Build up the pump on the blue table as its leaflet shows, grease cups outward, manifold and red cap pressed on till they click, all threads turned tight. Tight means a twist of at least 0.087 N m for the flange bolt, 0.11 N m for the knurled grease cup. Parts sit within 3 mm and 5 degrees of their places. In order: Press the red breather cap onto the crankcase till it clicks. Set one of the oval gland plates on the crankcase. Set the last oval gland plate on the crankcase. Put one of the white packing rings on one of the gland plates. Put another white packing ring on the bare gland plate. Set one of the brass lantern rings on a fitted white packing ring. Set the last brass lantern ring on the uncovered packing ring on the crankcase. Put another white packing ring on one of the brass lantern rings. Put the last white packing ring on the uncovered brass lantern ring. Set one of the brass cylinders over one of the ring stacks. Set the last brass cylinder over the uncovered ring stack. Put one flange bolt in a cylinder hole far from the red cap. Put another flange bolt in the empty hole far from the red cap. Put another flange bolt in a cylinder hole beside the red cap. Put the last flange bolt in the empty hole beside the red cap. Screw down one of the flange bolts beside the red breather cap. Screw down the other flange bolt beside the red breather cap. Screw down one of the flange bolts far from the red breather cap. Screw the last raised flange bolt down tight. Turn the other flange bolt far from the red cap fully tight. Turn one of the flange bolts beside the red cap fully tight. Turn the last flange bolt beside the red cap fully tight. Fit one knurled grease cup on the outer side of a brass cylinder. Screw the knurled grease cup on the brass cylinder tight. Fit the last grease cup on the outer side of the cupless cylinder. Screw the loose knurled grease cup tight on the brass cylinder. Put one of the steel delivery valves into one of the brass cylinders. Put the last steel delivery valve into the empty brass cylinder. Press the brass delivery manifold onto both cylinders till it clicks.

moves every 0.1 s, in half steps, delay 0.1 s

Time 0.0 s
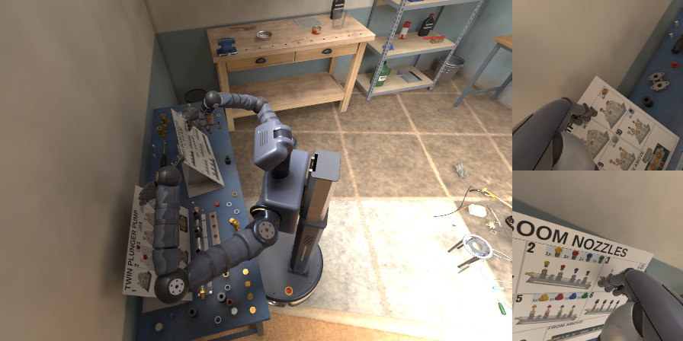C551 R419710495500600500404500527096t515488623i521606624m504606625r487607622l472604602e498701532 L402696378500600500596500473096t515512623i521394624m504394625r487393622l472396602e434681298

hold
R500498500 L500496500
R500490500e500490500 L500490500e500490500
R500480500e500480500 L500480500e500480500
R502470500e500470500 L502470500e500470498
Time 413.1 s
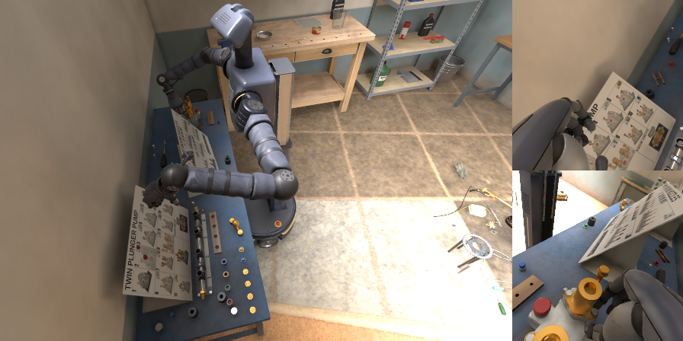C551 R378737571524597510538500408010t515531624i514570627m506544575r490540566l479539560e423670615 L416676363500600500596500471023t517479606i516427608m506456574r490460566l479461560e514650360

R475504499i501492499
R482502481i501487498
R505502476i501488497
R529500484i500496499
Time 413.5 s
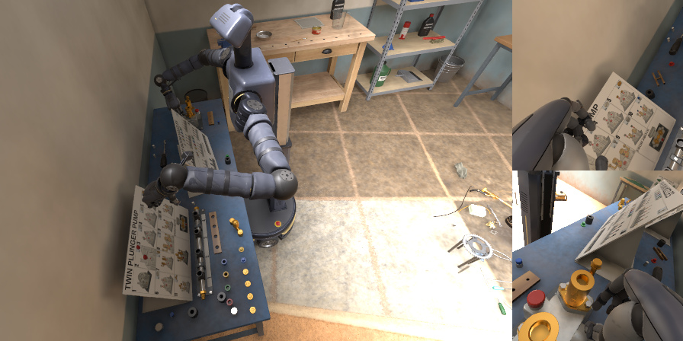C551 R376738568524597510538500407006t515531624i516560625m506544575r490540566l479539560e421672613 L415676364500600500596500471023t517479606i516427608m506456574r490460566l479461560e514650360

R526498507i500502500
R507498525
R488500529i500502500
R478502521i500497499
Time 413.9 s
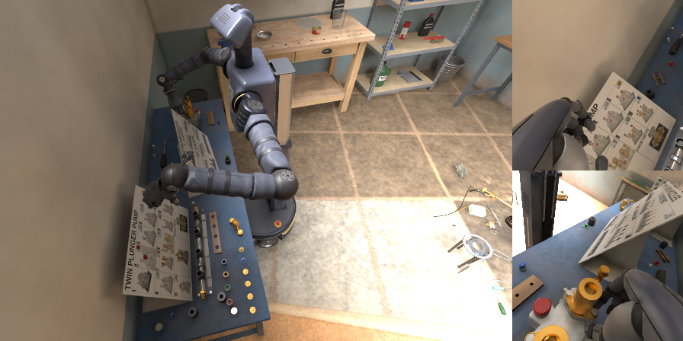C551 R378737571524597510538500408011t515531624i515570627m506544575r490540566l479539560e423670615 L416676364500600500596500471023t517479606i516427608m506456574r490460566l479461560e514650360

R475502499i501491499
R481502479i501487498
R507502476i502488498
R529500484i500497499
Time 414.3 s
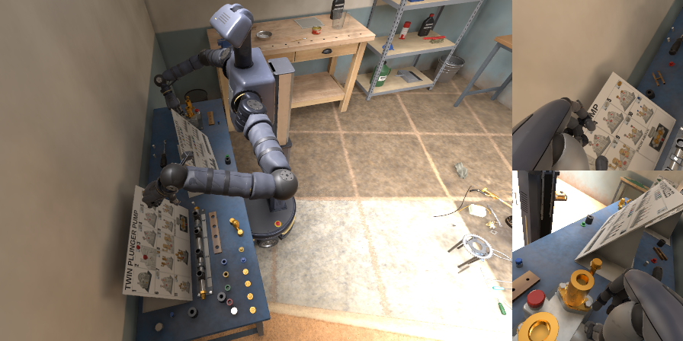C551 R376738568524597510538500407006t515531624i516560625m506543575r490540566l479539560e421672613 L415676364500600500596500471023t517479606i516427608m506456574r490460566l479461560e514650360

R526498507i500501500
R507498525i499503501
R488500529
R478504521
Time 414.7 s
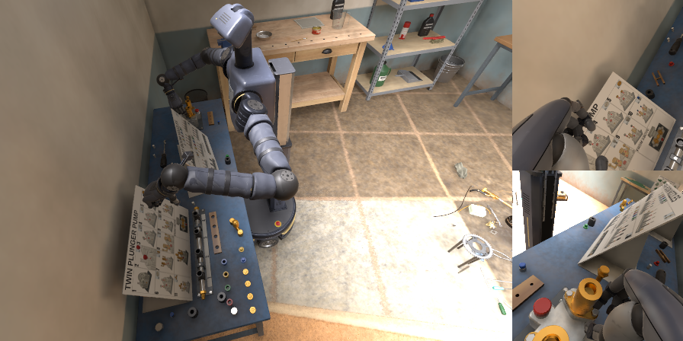C551 R378737571524597510538500407010t515531624i514570627m506544575r490540566l479539560e423671615 L416676364500600500596500471023t517479606i516427608m506456574r490460566l479461560e514650360

R475504499i501492498
R481504479i502488498e481502486
R507502476i502489497
R529498482i500497499
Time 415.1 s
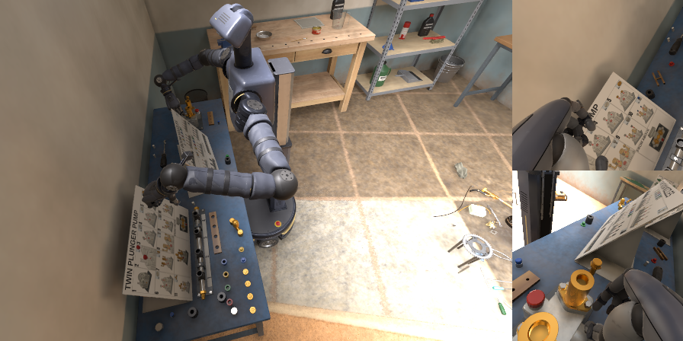C551 R376738568524597510538500407006t515531624i516561625m506544575r490540566l479539560e421671613 L415676364500600500596500471023t517479606i516427608m506456574r490460566l479461560e514650360

R529498492i500501500
Ri499503501
hold
hold
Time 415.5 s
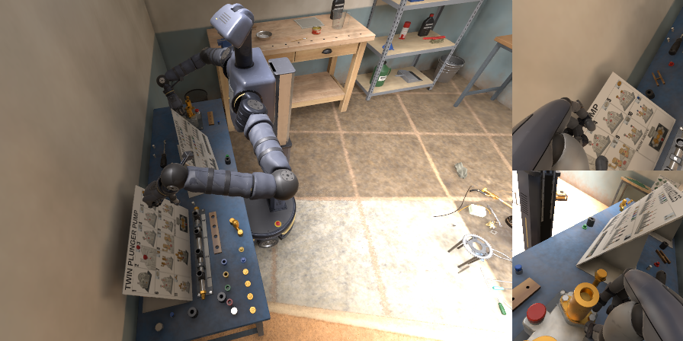C551 R379738567524597510538500407006t515531624i515562625m506544575r490540566l479539560e423670615 L416676364500600500596500471023t517479606i516427608m506456574r490460566l479461560e513650360

hold
hold
R499500515
R494500530
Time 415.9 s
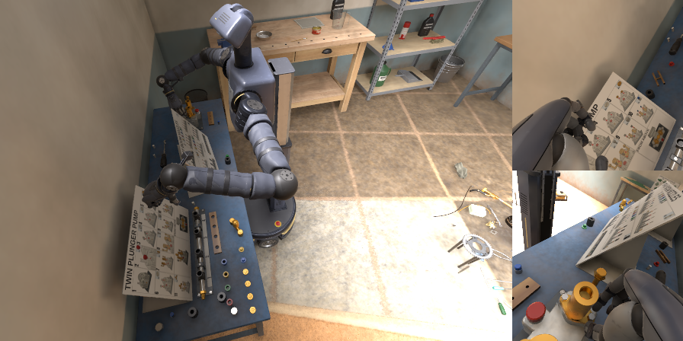C551 R379738568524597510538500408006t515531624i515562625m506544575r490540566l479539560e423670615 L416676364500600500596500471023t517479606i516427608m506456574r490460566l479461560e514650360

R488500529
R482502520
R477502499i501491498
R482502481i502488498
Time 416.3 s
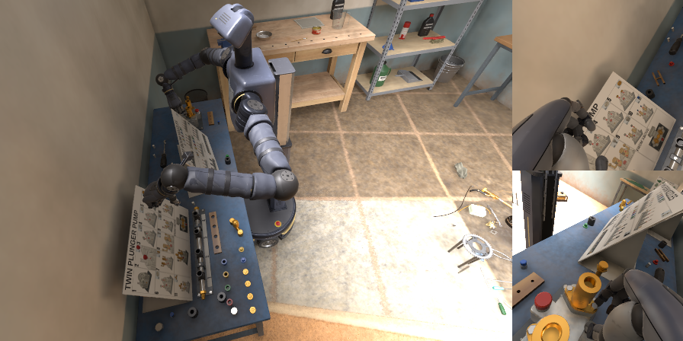C551 R376737571524597509538500407010t515531624i514569626m506544575r490540566l479539560e422671614 L416676363500600500596500471023t517479606i516427608m506456574r490460566l479461560e514650360

R505502476i502489498
R529500484i500497500
R526498507i499501500
R507498525i499503501
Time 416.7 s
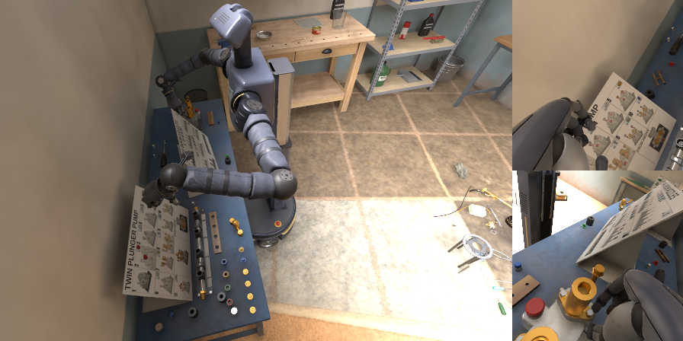C551 R379738568524597510538500408006t515531624i515561625m506544575r490540566l479539560e423671615 L415676364500600500596500471023t517479606i516427608m506456574r490460566l479461560e513650360

R488500529i500502500
R478502521
R475504499i501492498
R481504479i501487498
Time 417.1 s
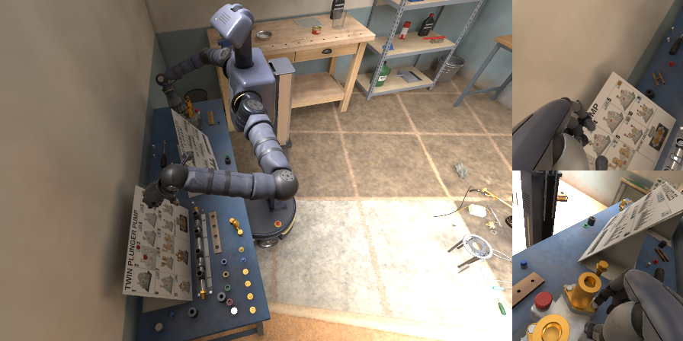C551 R376738571524597510538500407010t515531624i515570626m506544575r490540566l479539560e422671614 L416676364500600500596500471023t517479606i516427608m506456574r490460566l479461560e514650360

R507502476i501488498
R529498484i500496499
R526498507i500501500
R507498525i500503501
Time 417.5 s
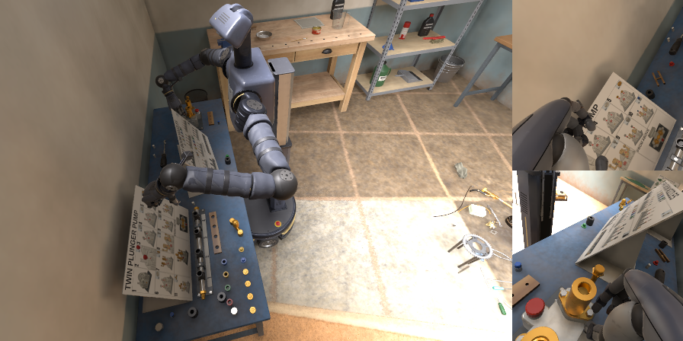C551 R379738568524597510538500408006t515531624i516561625m506544575r490540566l479539560e423671615 L415676364500600500596500471023t517479606i516427608m506456574r490460566l479461560e513650360

R488500529i500502501
R478502521
R475502499i501492498
R482504481i501487497
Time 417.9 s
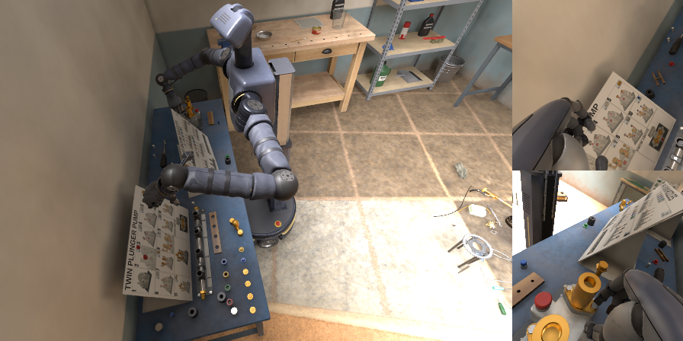C551 R376737571524597509538500407010t515531624i515569627m506544575r490540566l479539560e422671614 L416676364500600500596500471023t517479606i516427608m506456574r490460566l479461560e514650360

R507502476i501489497
R529500484i500497499
R526498507i499501501
R507498525i499503501e506486511
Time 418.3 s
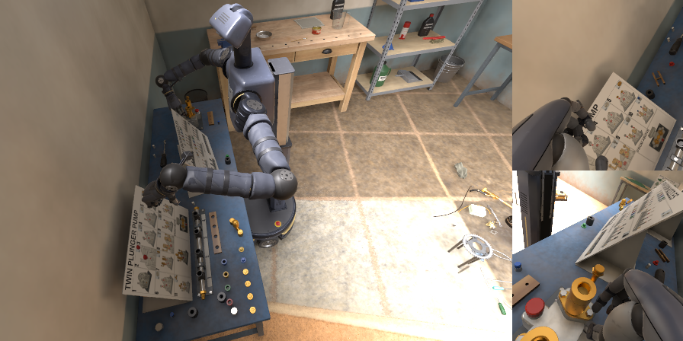C551 R379738568524597510538500408006t515531624i515561625m506544575r490540566l479539560e423671615 L415676364500600500596500471023t517479606i516427608m506456574r490460566l479461560e513650360

R487500527
R478502521
R475504499i501492499
R482504481i502488498
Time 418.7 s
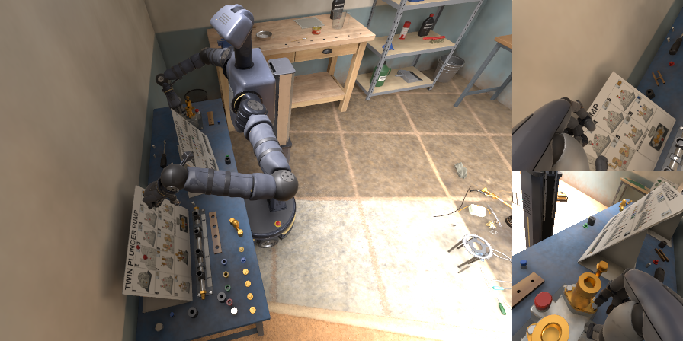C551 R376737571524597510538500407010t515531624i514569626m506544575r490540566l479539560e421671614 L416676363500600500596500471023t517479606i516427608m506456574r490460566l479461560e513650360

R507502476i502489498
R529498484i500497499
R526498507i499502500
R507498525i499503501
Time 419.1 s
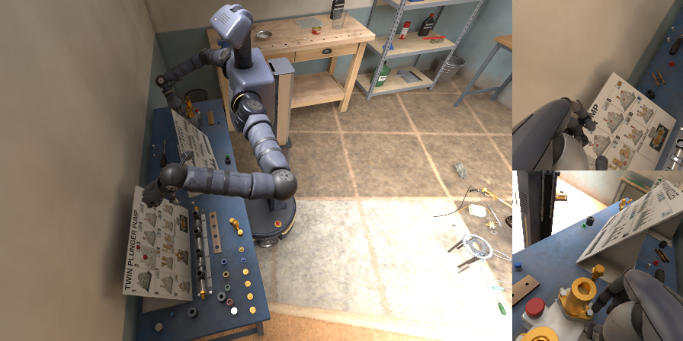C551 R379738568524597510538500408006t515531624i516561625m506544575r490540566l479539560e423671615 L415676364500600500596500471023t517479606i516427608m506456574r490460566l479461560e513650360

R488500529
R480502521
R475504499i501492498
R481504479i502488498
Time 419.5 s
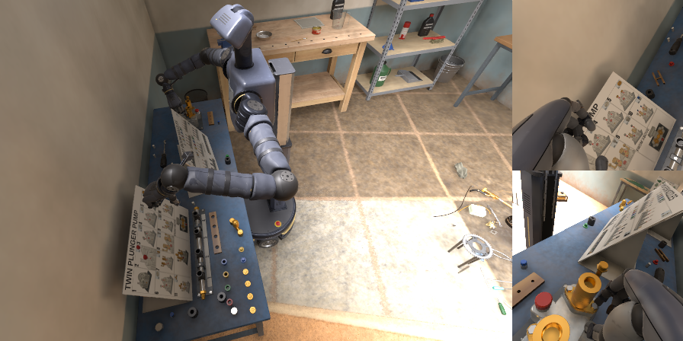C551 R376737571524597510538500407010t515531624i514570627m506544575r490540566l479539560e422671614 L416676363500600500596500471023t517479606i516427608m506456574r490460566l479461560e513650360

R507502476i502488498
R529498484i500497499
R524498507i499501500
R505498525i499503500
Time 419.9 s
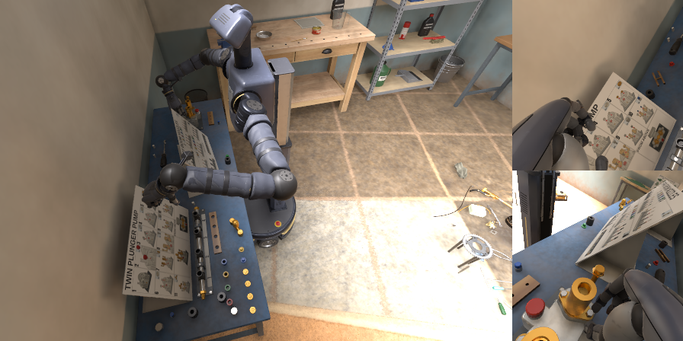C551 R379738568524597510538500407006t515531624i515561625m506544575r490540566l479539560e423671615 L415676364500600500596500471023t517479606i516427608m506456574r490460566l479461560e513650360

R488500529
R480502521
R477504499i501491499
R482504481i502488498
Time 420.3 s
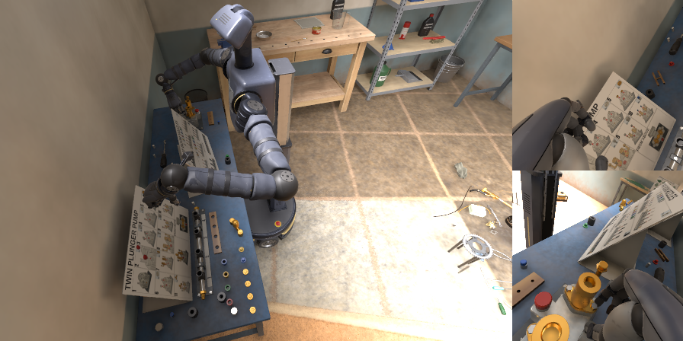C551 R376737571524597510538500407010t515531624i514569626m506544575r490540566l479539560e422671614 L416676363500600500596500471023t517479606i516427608m506456574r490460566l479461560e513650360

R507502476i502489498
R529498482i500497500
R527498490i499501501
R511498496i499503501
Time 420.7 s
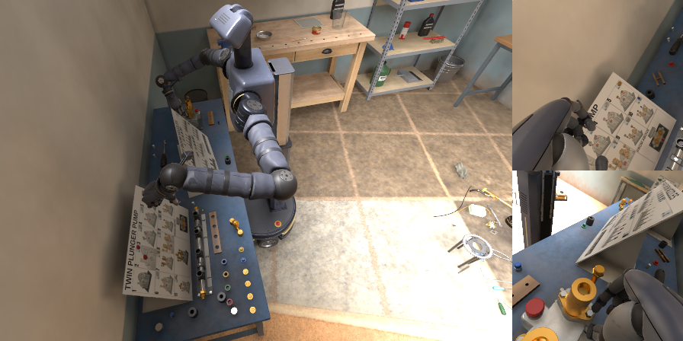C551 R379738567524597510538500407006t515531624i515560625m506543575r490540566l479539560e423671615 L415676364500600500596500471023t517479606i516427608m506456574r490460566l479461560e513650360

Ri500502500
hold
hold
hold
